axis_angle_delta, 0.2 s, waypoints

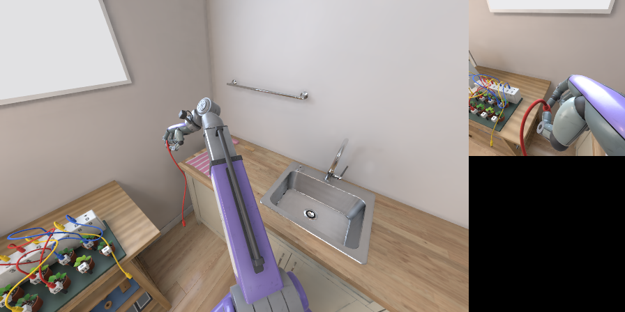R 596 -25 1337, -12 59 -80, 98 21 0, 0, tips 17 37 103, 19 60 104, 7 32 69, -8 29 63, -17 31 56. Base. Head -40 36. Camera 23 113 1696, 62 -52 -59, -64 -77 0

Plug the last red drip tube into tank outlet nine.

position: 0.0 0.0 0.0; gripper: 0.0; thumb: 0.1 0.9 -0.4; index: 0.2 -1.1 -0.7; middle: 0.0 0.0 0.0; ring: -0.1 0.0 -0.1; little: 0.1 0.0 0.0
base: 0.2 -0.5 0.0
